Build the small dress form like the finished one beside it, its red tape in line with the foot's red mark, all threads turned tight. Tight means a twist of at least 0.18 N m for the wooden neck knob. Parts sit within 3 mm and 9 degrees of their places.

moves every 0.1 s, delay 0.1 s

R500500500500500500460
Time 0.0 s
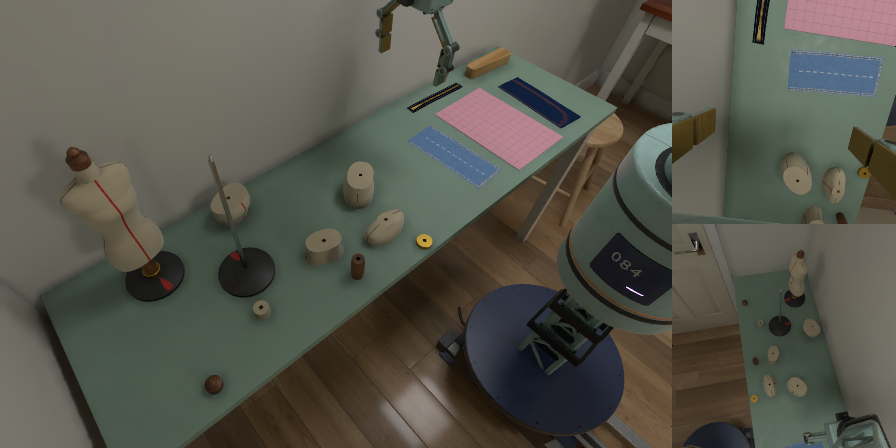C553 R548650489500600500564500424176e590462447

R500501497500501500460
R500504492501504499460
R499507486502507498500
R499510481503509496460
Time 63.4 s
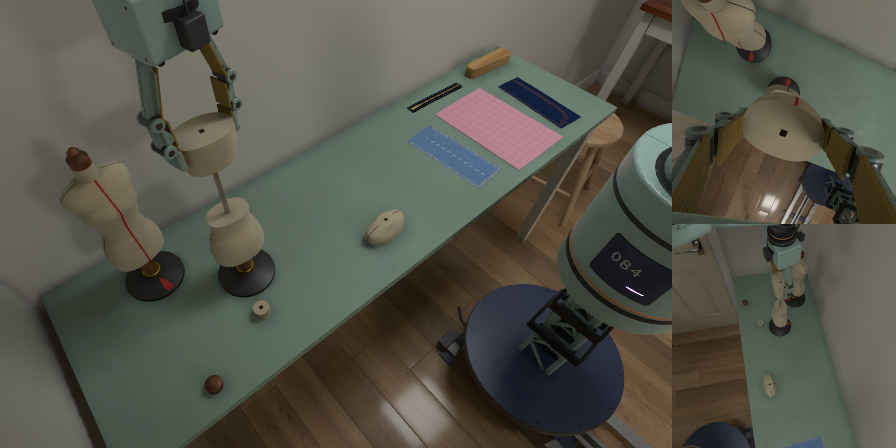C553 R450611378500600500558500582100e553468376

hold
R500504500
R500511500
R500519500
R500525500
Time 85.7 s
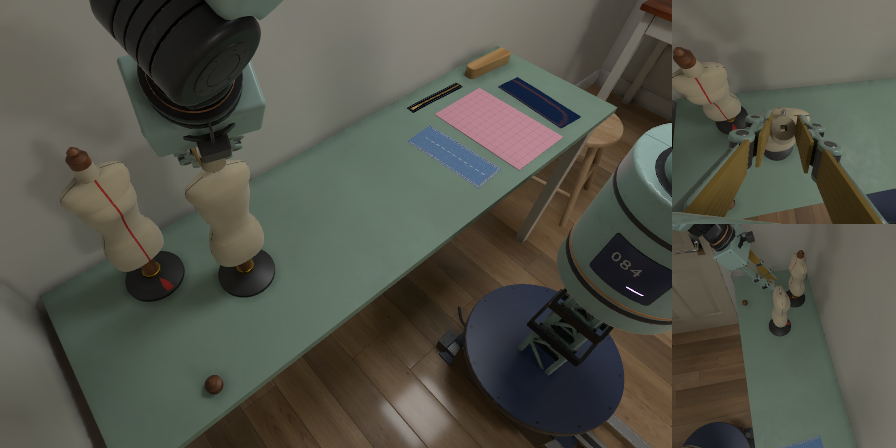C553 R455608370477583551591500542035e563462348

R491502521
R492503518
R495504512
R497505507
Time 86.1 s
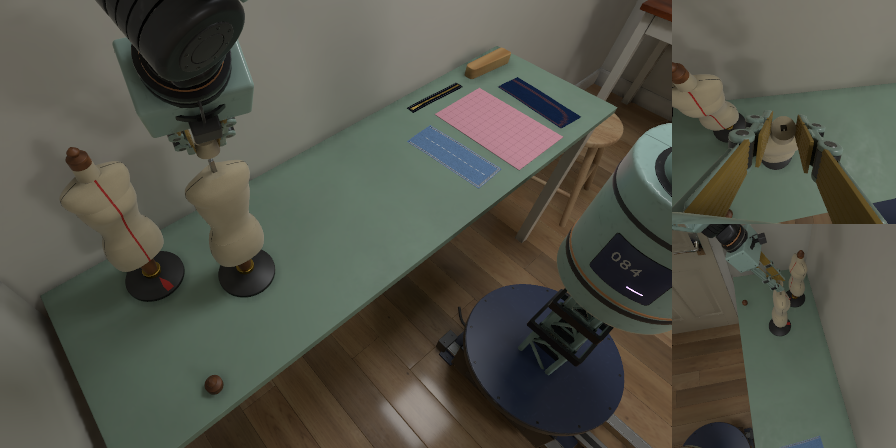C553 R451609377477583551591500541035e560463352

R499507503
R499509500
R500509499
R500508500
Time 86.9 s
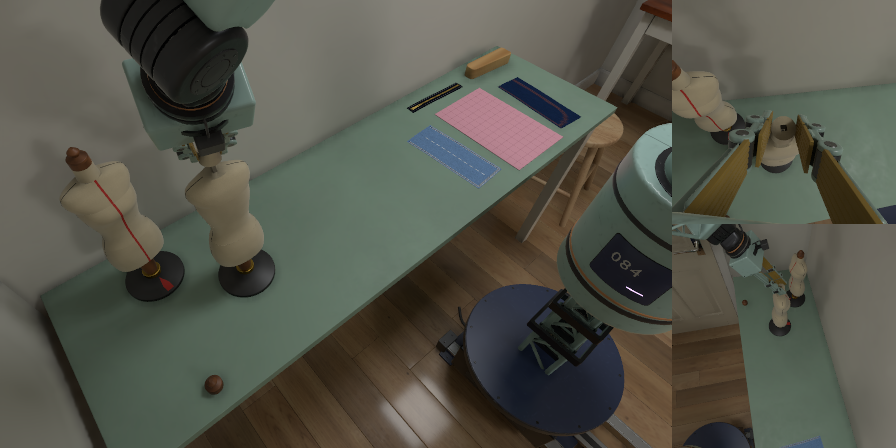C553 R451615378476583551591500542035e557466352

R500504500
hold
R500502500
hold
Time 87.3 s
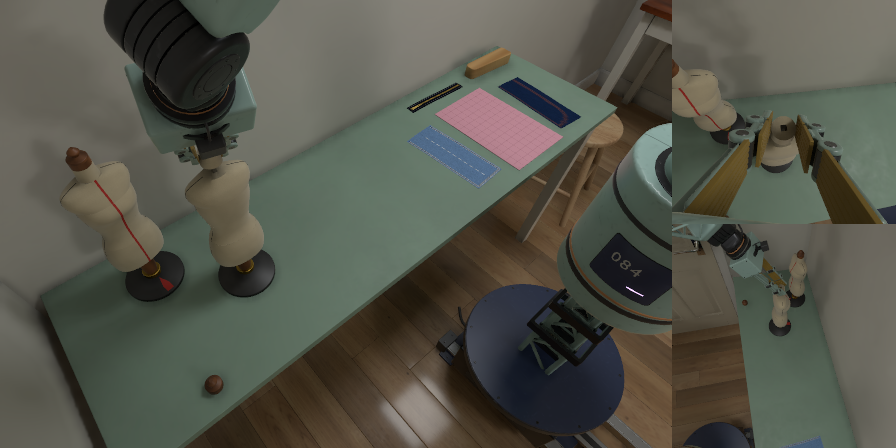C553 R451616378476583551591500542035e557467352

hold
R500505500
R500510500
R500513500
R500511500
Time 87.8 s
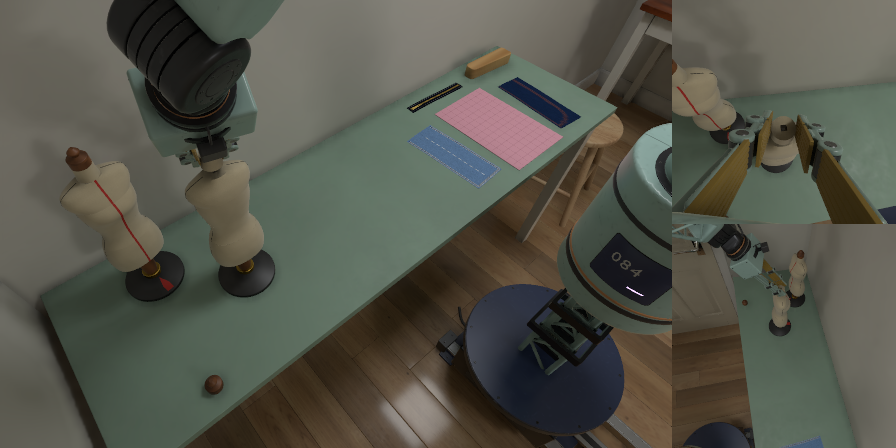C553 R451619378477583551591500542035e555468351

R500507500
R500504500
hold
R500501500500500500519
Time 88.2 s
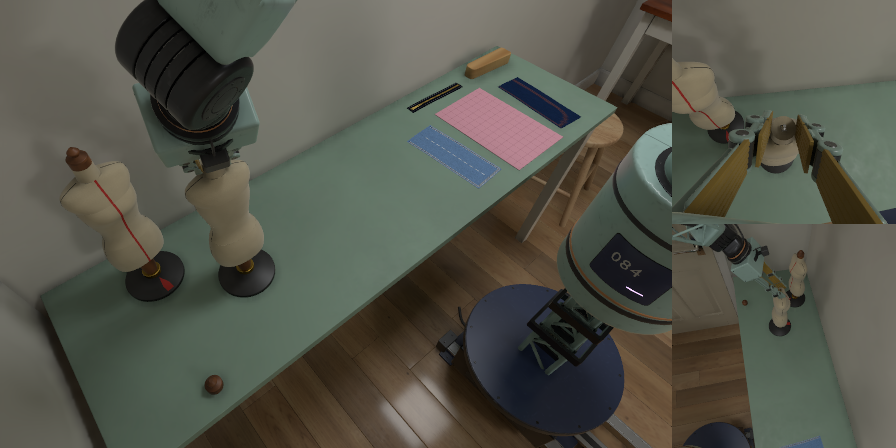C553 R451621378476583551591500542035e554469351

hold
hold
hold
hold
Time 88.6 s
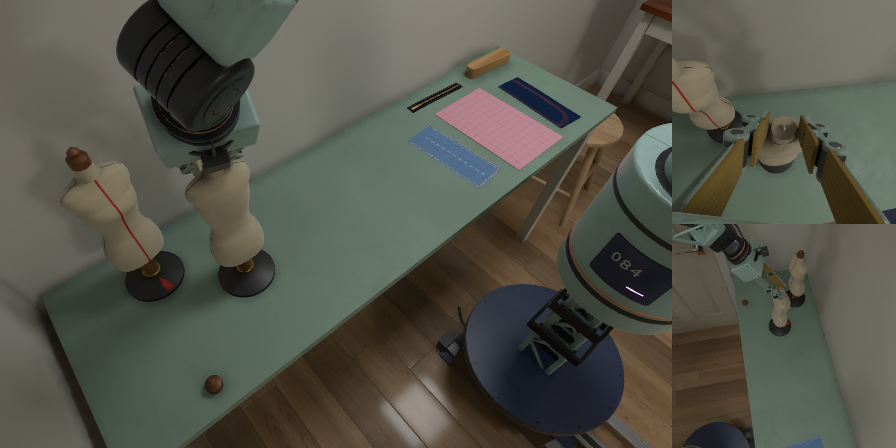C553 R451622377476583551591500542054e554469351

hold
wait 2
R503495495
R506491488
R509486478499499500500
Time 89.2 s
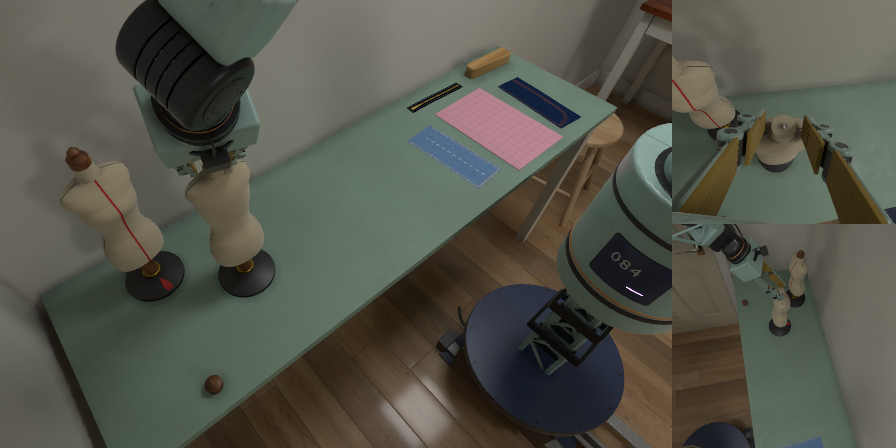C553 R452620375476583551591500542054e555468350

R510486471498499499505
R509496461496498497500
R506510455493497496500
R500526457491497495500
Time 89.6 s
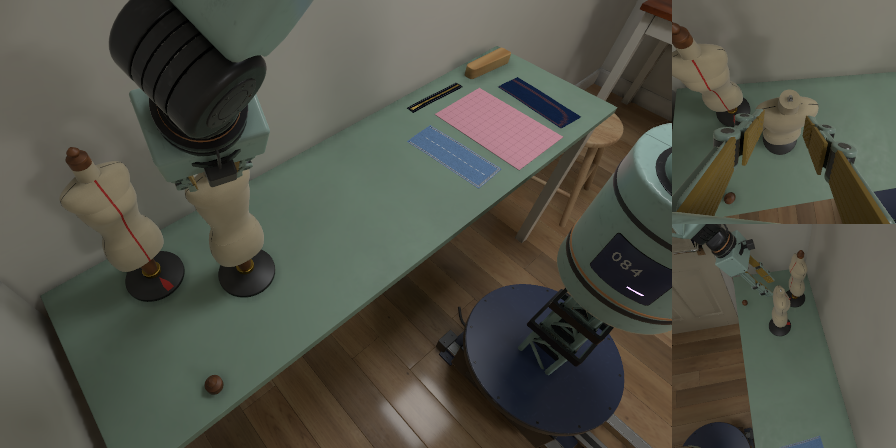C553 R456618360477586546590500545059e559466344

R496535462490497495500
R493543467490496495500
R491545470490496495500
R491545472490496495500
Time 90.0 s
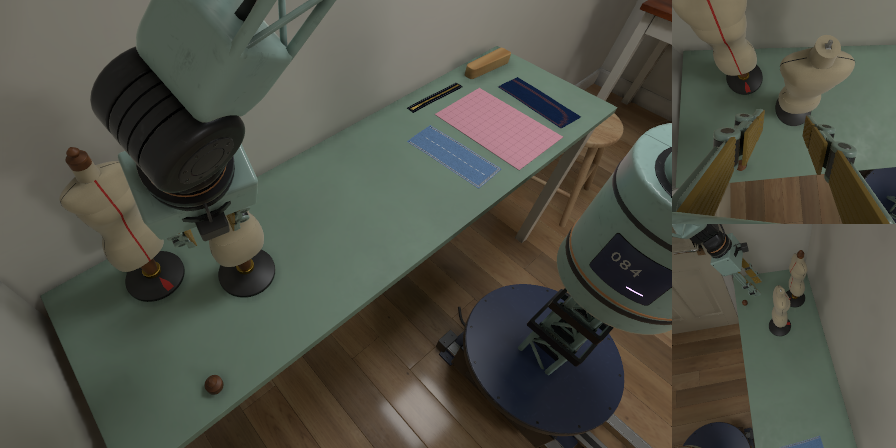C553 R454634346482592535587499548059e551475340

R490546472490496496500
R491546473490496496500
R490546472489496496500
R490547473489496495500
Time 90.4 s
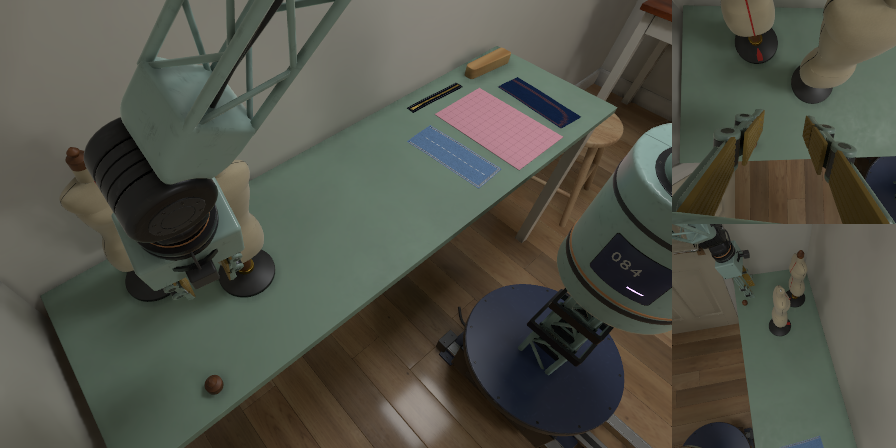C553 R450653334487597523585499553059e541487338

R490546473490496495500
R490546473490496496500
R491547473490496496500
R491548475490496496500
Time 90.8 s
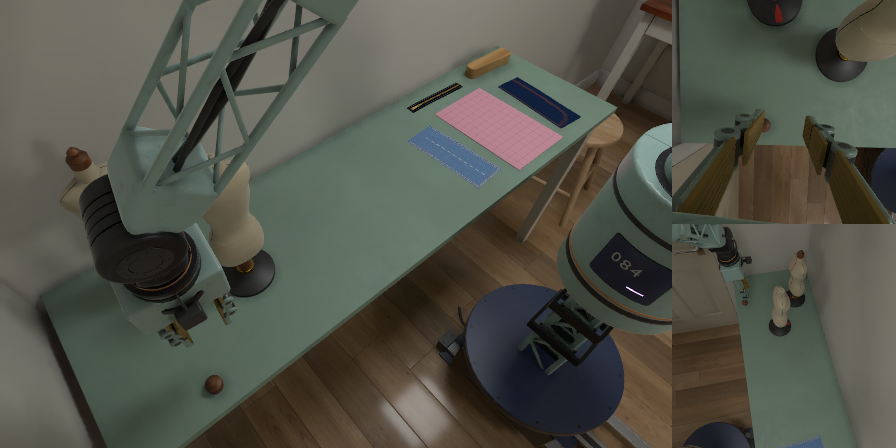C553 R446672322494599511582498557059e530503335

R491547476491496496500
R493543481492497497500
R495536486494498499500
R497527493496499500500
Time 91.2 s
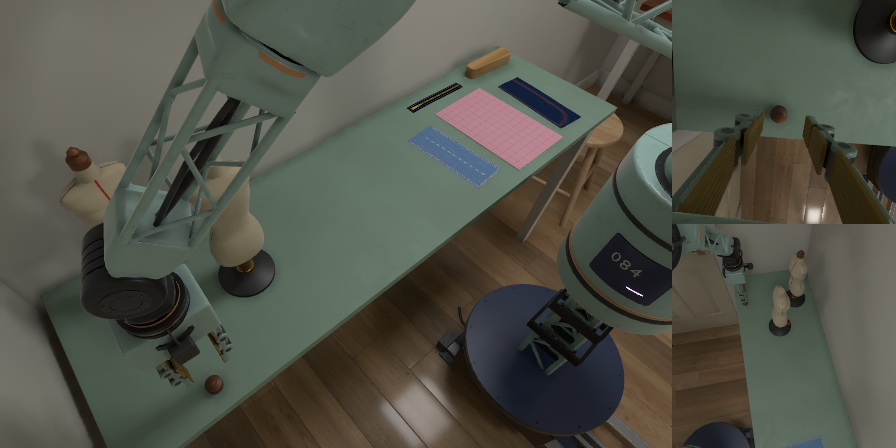C553 R444689314500600503579498561059e522519334

R498520497
R499511500498500501500
hold
hold
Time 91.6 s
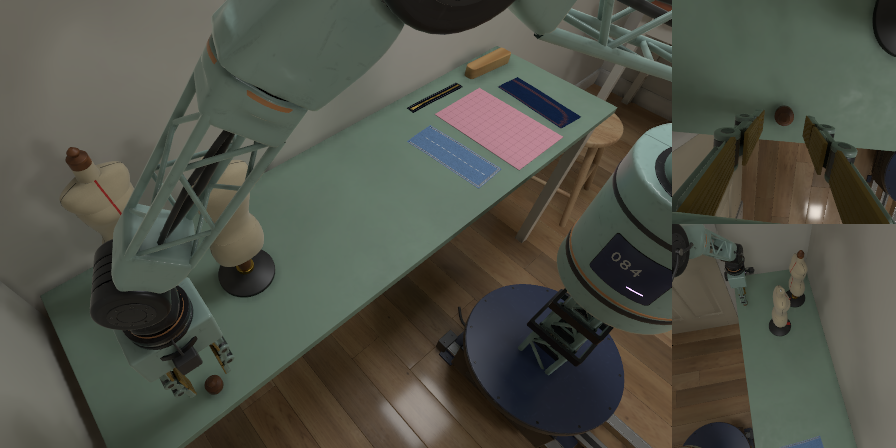C553 R443694313500600500579500561059e520523334

hold
R500506500
R500512500
R500519499
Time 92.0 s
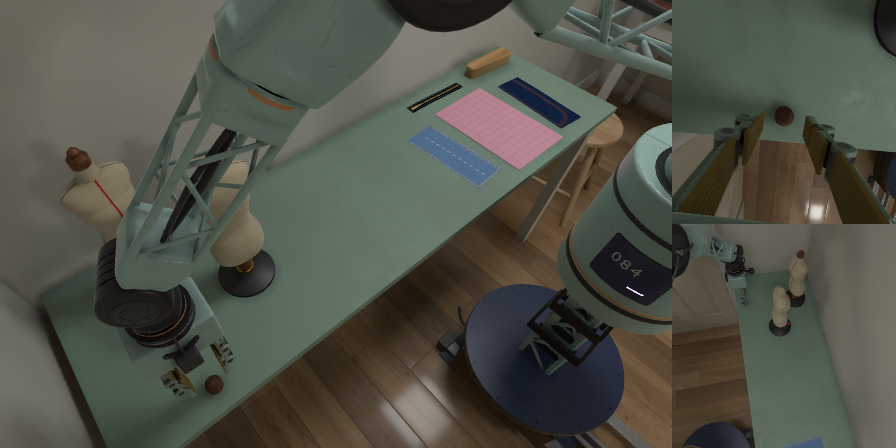C553 R443697313500600500579500561059e519524334

R500522499
R501521500
R501518500
R500511500
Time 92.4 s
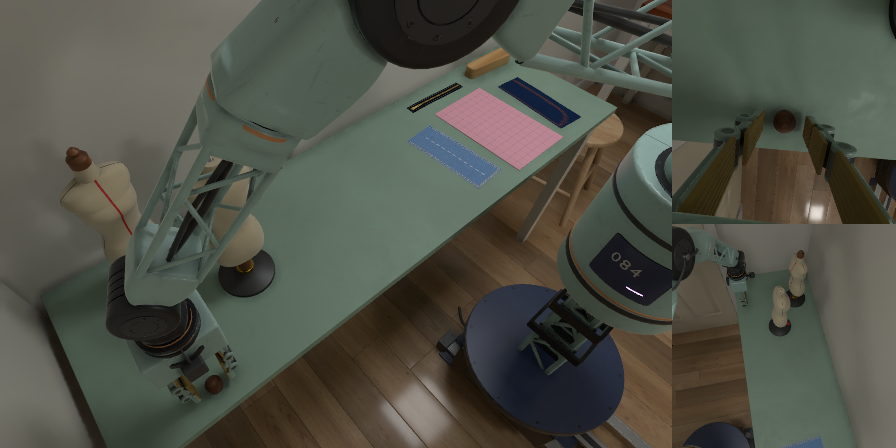C553 R443705313500600500579500561059e517530333

R500507500
R500503500
hold
hold
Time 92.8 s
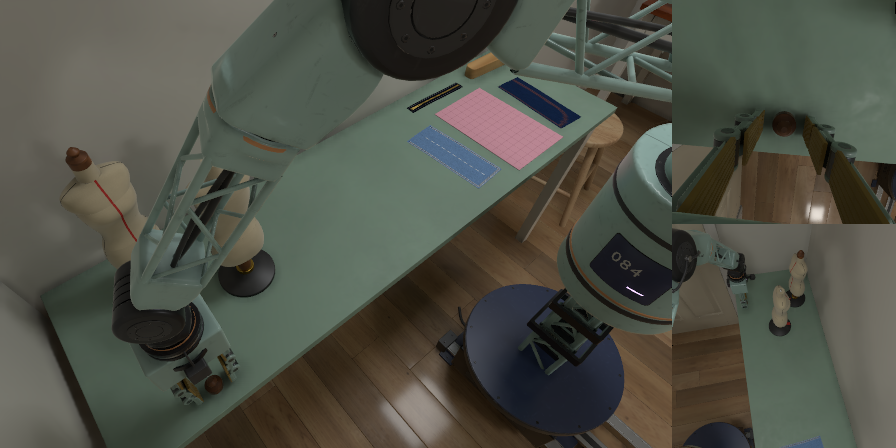C553 R443707313500600500579500561059e517532333

R500500500500500500461
hold
hold
hold
hold
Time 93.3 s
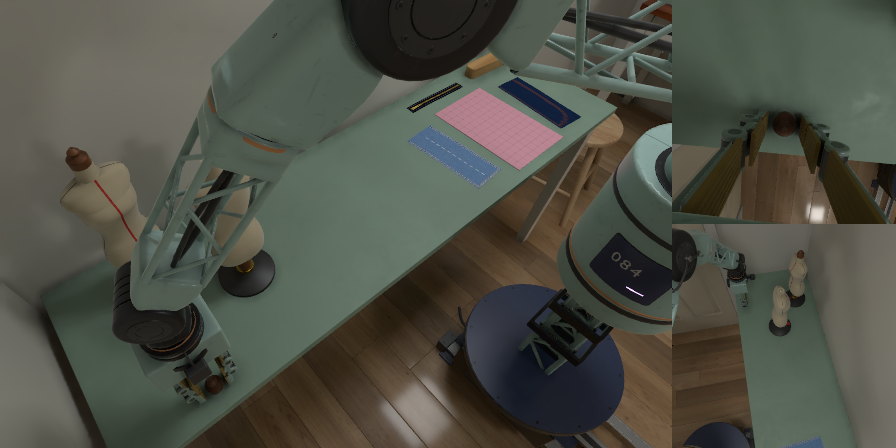C553 R443707313500600500579500561034e517532333

hold
hold
hold
R500497501
R500492501
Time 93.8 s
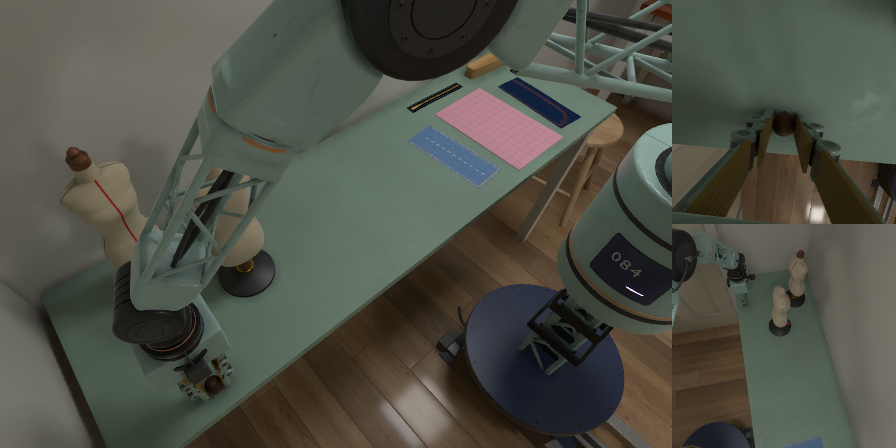C553 R443707313500600500579500561032e517531333

R500484502
R501475504
R501464508500499499500
R501454512500498499500
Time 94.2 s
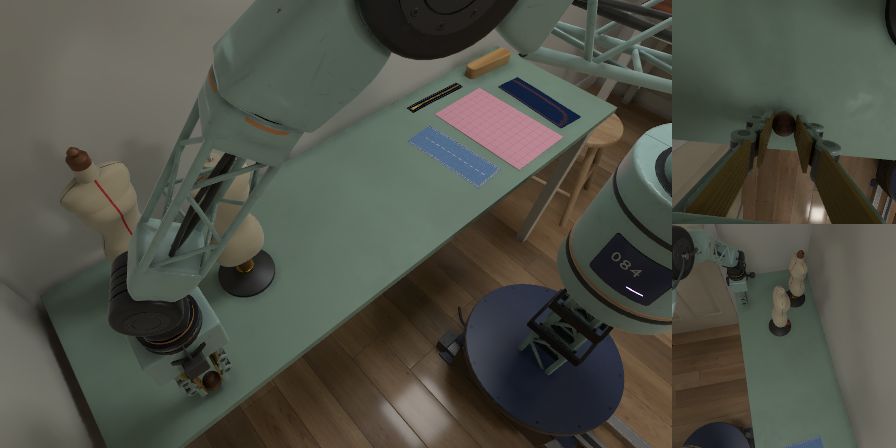C553 R443699314499600500579501561032e520523335

R503449516
R504448519500498498500
R503447521501497498500
R502448522501497498500
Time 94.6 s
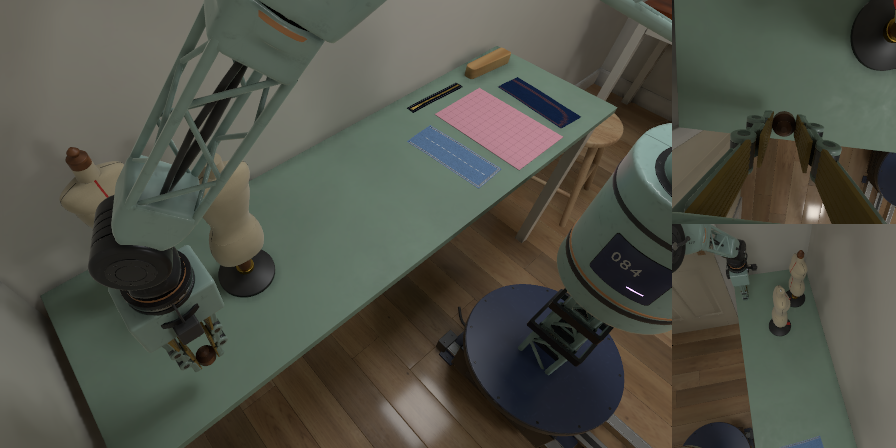C553 R445678321499600499577501564032e526506342

R503448521501498499500
R503448521500498499500
R503448521500497499500
R502447521501497498500
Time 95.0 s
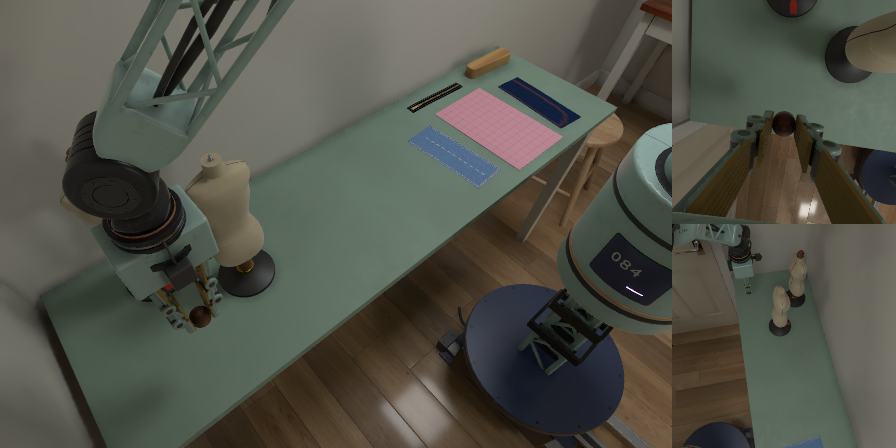C553 R446656330499600499575502566032e535491349

R503448522501498498500
R503449523501498499500
R503449524501497499500
R503449524501497499500
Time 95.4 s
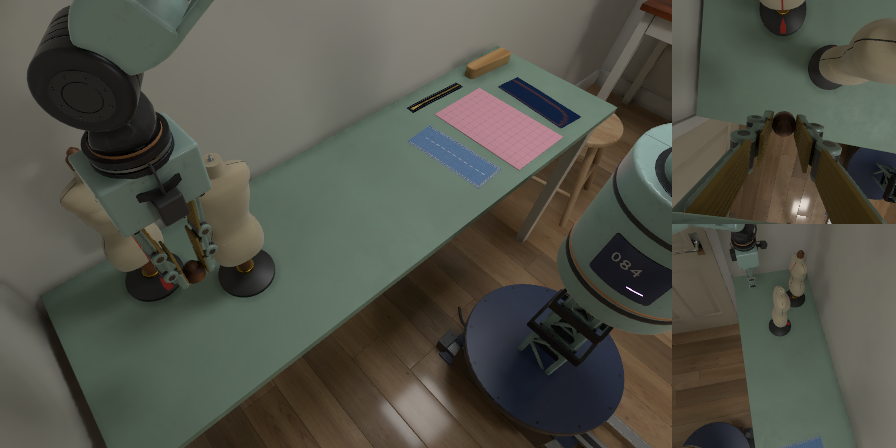C553 R447634340499600500572501569032e544479355

R503451526501497499500
R504452529500497499500
R504457533500496499500
R505465540501495499500
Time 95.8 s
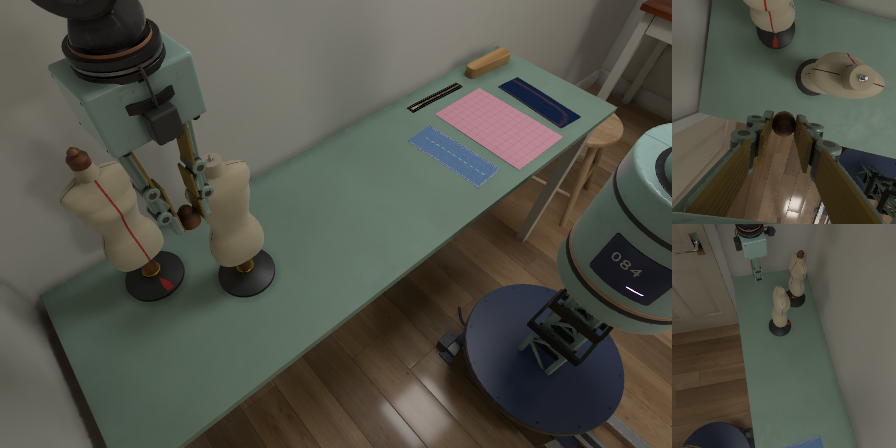C553 R448613351499600500569501572032e552469363

R506480542501495498500
R506496541501496499500
R504507533501496499500
R503508524
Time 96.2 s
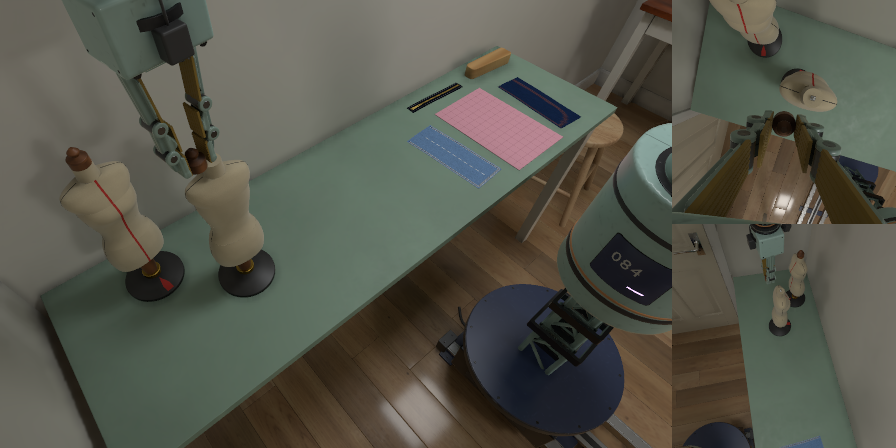C553 R451607368500600499564501577032e555466372

R502504514501498500500
hold
hold
hold
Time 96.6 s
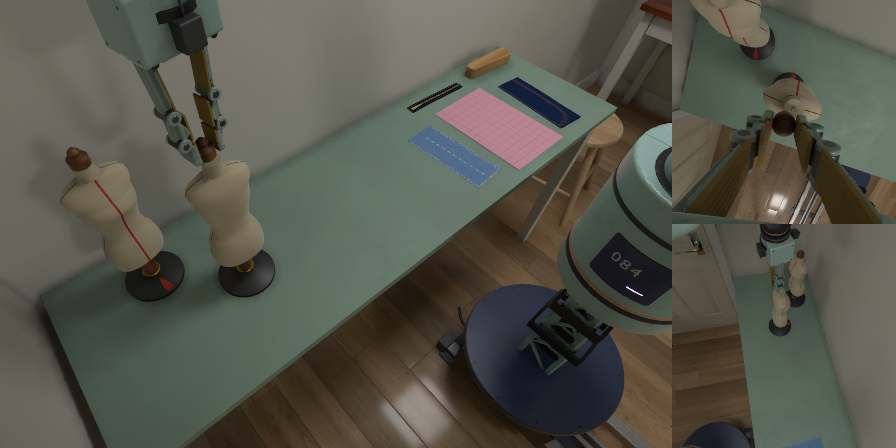C553 R451608373500600500562500579032e555466373

hold
R499502508
R498503515
R498506515
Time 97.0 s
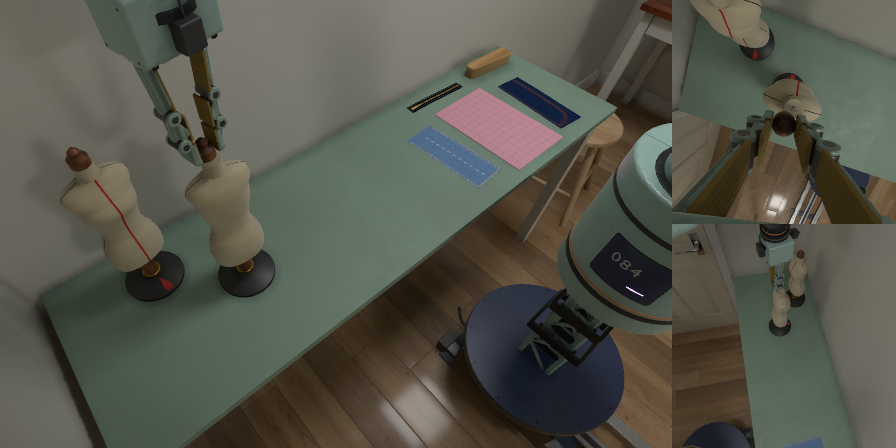C553 R451609375500600500562500579032e554467374

R498507510
R499508504
R500508501
R500507500
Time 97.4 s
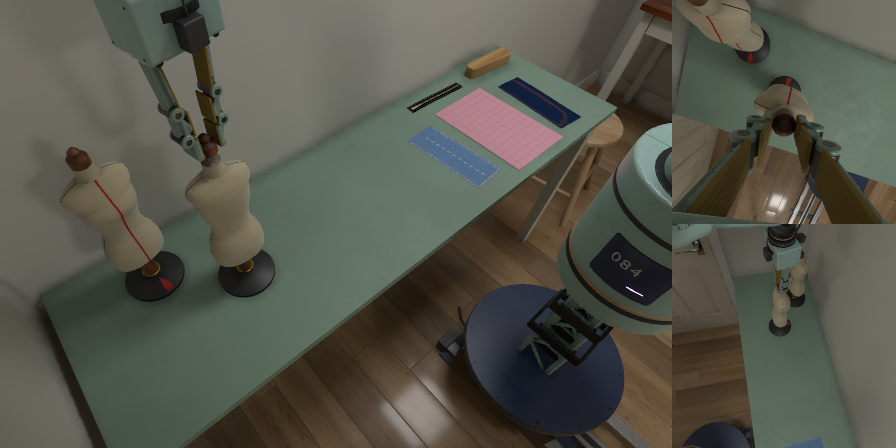C553 R451612378500600500562500579032e553468376

R500506500
R500505500
R500505500
R500504500
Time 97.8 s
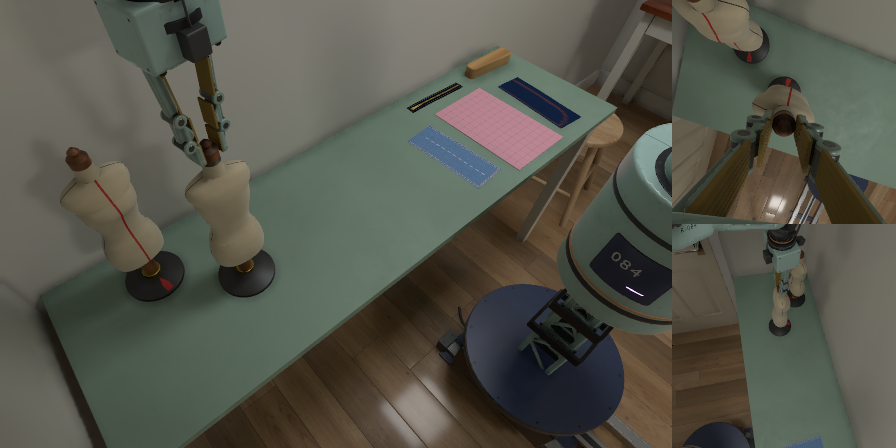C553 R450614378500600500562500579032e552469376

R500503500
hold
hold
R500502500500508500500
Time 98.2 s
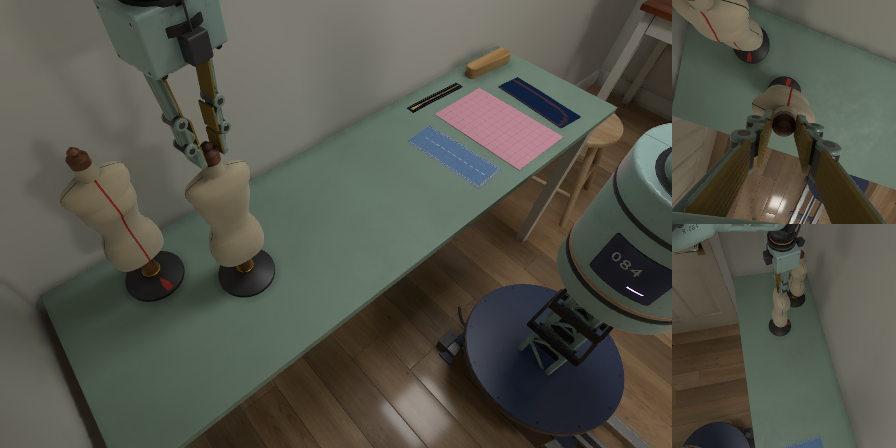C553 R451615378500600500562500579032e552469376

R500501500500517500500
R500501500500529500500
R500501500500537500500
R500501500500541500500
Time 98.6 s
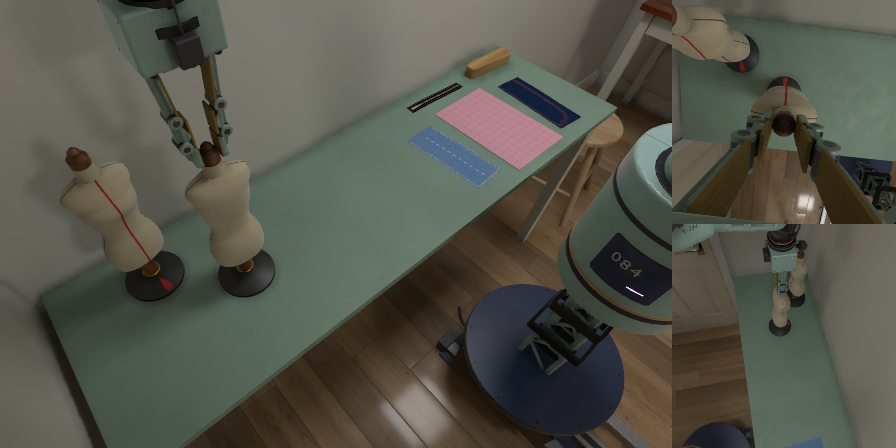C553 R451615378500600500587500550032e552469376

R500501500500542500500
R500501500500543500500
R500501500500543500500
R500501500500542500500
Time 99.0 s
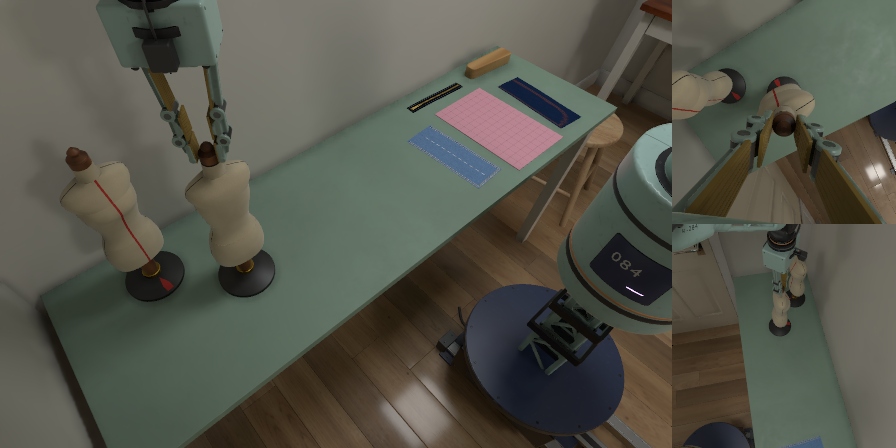C553 R451615378500600500599500490032e552469376

R500501500500542500500
R500501500500542500500
R500501500500542500500
R500501500500542500500
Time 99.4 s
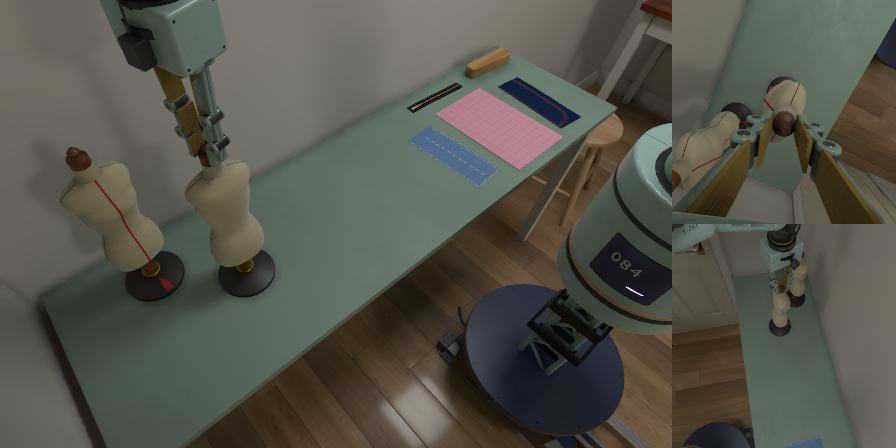C553 R451615378500600500575500434032e552469376

R500501500500542500500
R500501500500543500500
R500501500500543500500
R500501500500542500500
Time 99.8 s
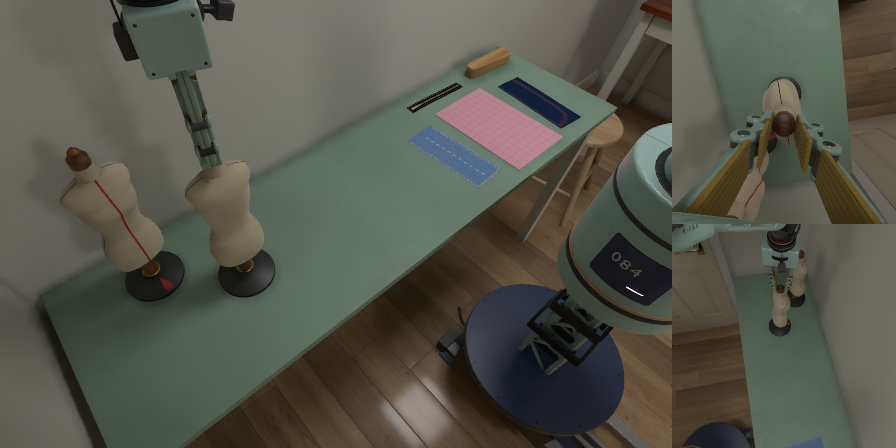C553 R451615378500600500522500403032e551470376

R500501500500542500500
R500501500500542500500
R500501500500542500500
R500501500500543500500
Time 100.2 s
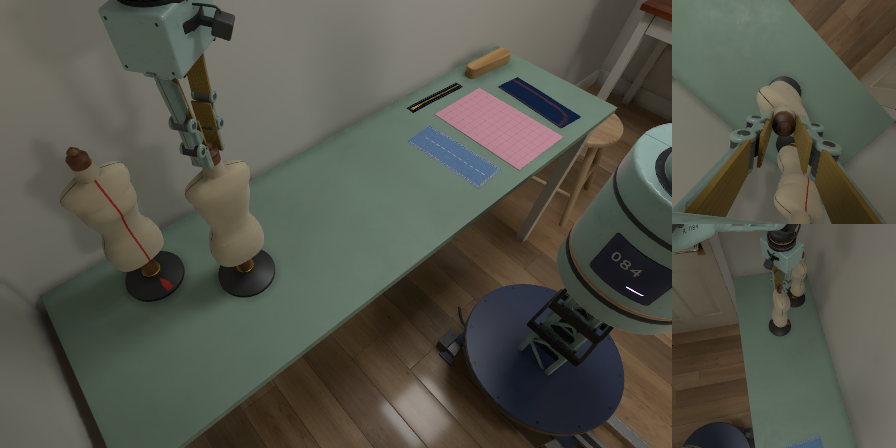C553 R451615378500600500462500408032e551470376

R500501500500543500500
R500501500500542500500
R500501500500542500500
R500501500500542500500
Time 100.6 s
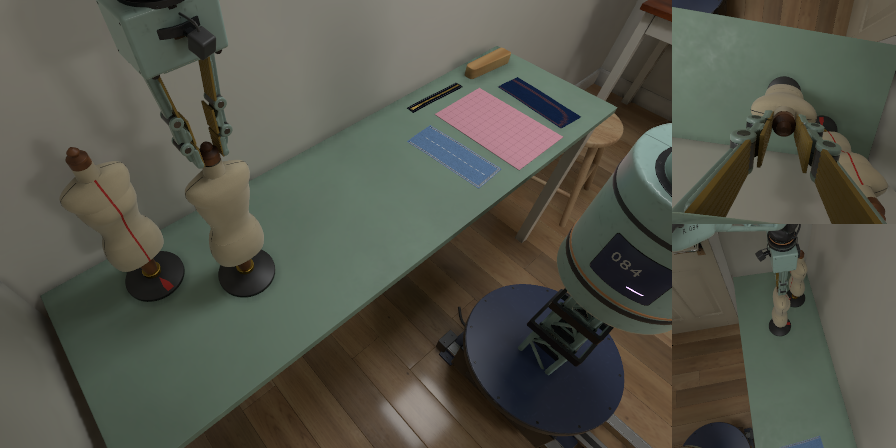C553 R451615378500600500415500448032e551470376

R500501500500542500500
R500501500500542500500
R500501500500542500500
R500501500500542500500
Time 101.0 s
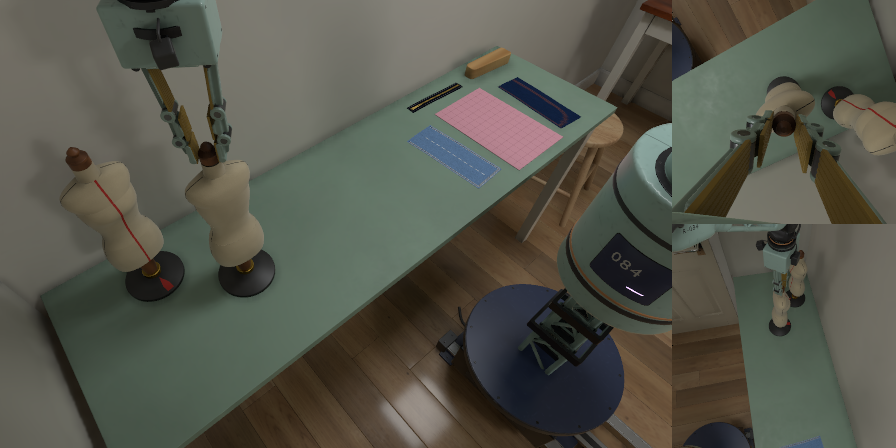C553 R451615378500600500400500507032e551470376

R500501500500542500500
R500501500500543500500
R500501500500543500500
R500501500500542500500
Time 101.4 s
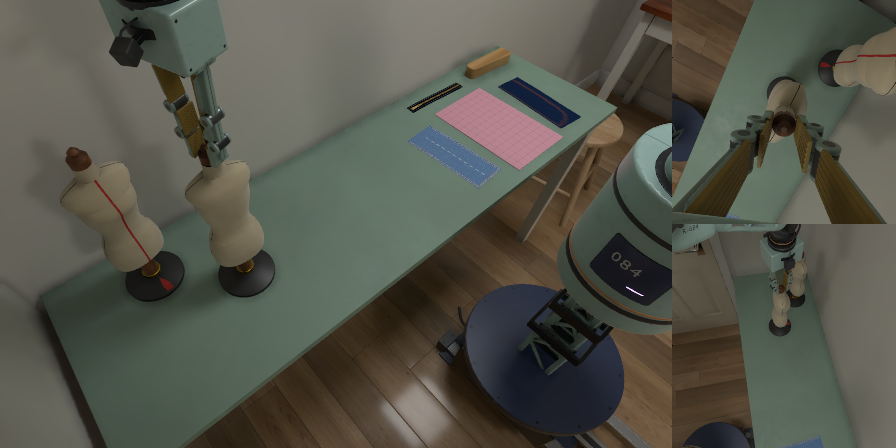C553 R451615378500600500423500564032e551469376

R500501500500542500500
R500501500500542500500
R500501500500537500500
R500501500500522500500
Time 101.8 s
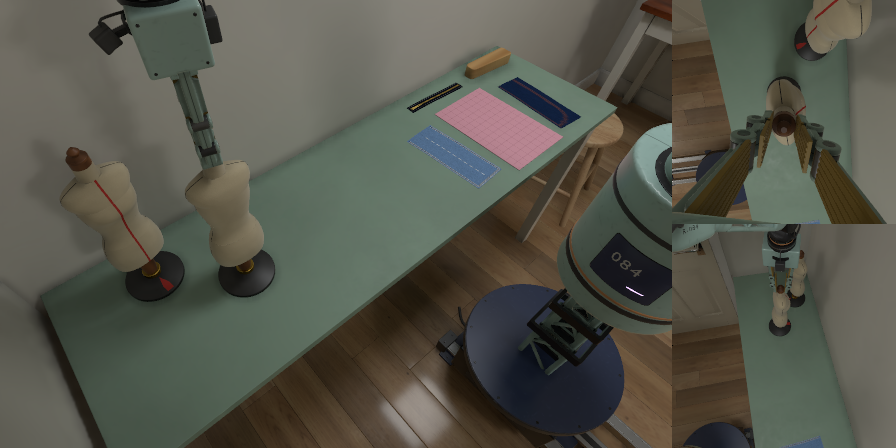C553 R451615378500600500472500596032e552469376

hold
hold
R500501500500500500513
hold
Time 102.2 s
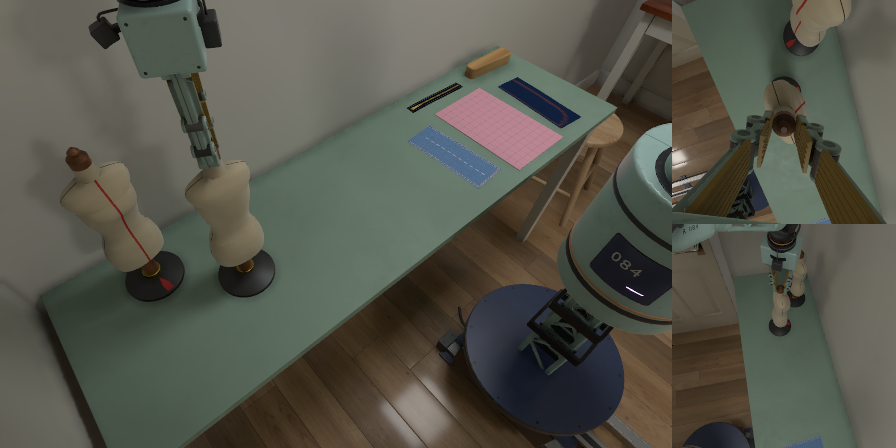C553 R451615378500600500479500598032e552469376

hold
hold
R500499500500499500500
R500499500500494500500
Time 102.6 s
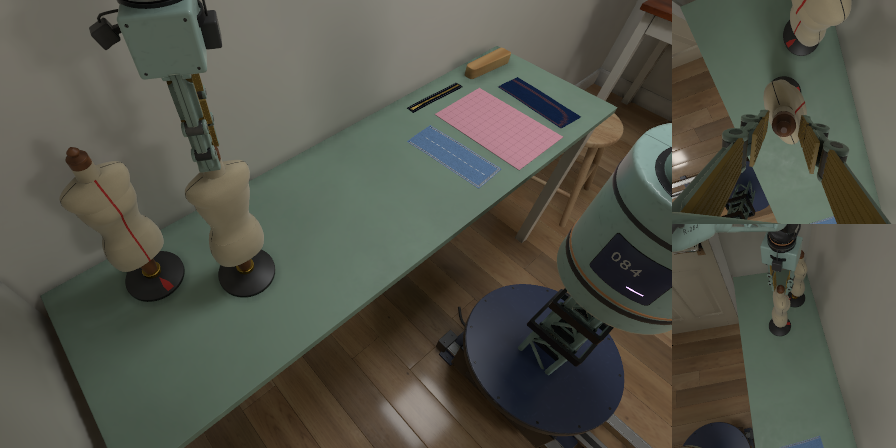C553 R451616378500600500478500598045e551470376

R500499500500486500500
R500500500500475500500
R500500500500465500500
R500500500500460500500
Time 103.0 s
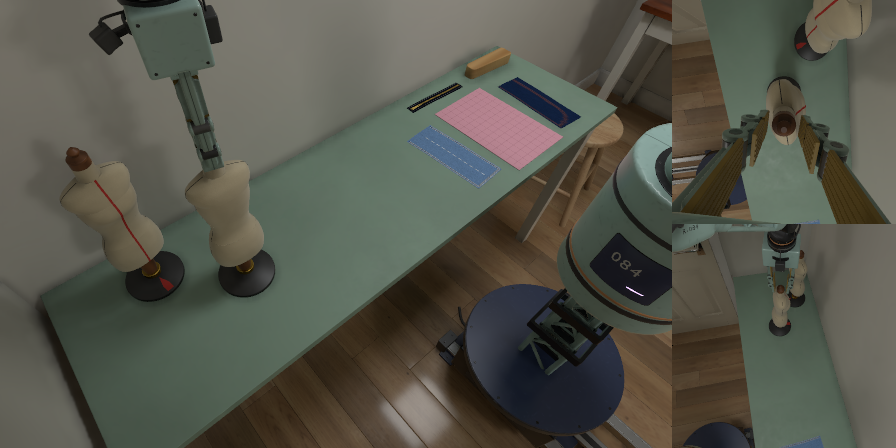C553 R451615378500600500447500585045e552469376

R500500500500458500500
R500500500500458500500
R500500500500458500500
R500500500500458500500
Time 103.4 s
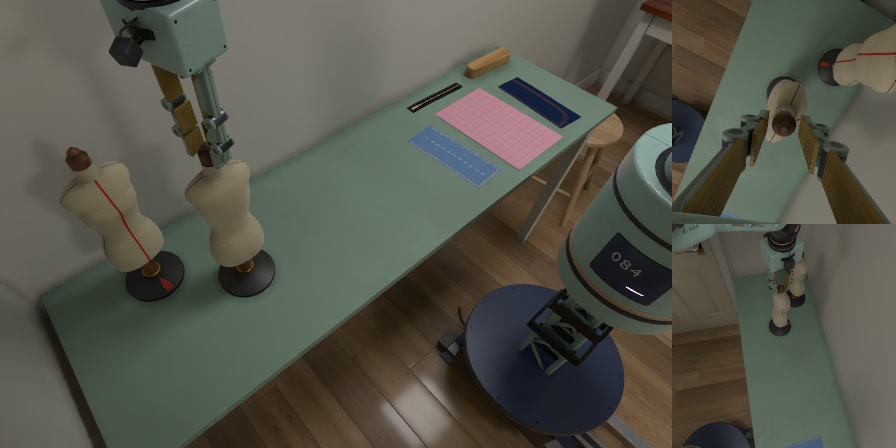C553 R451615378500600500408500538045e552469376

R500500500500458500500
R500500500500457500500
R500500500500457500500
R500500500500458500500
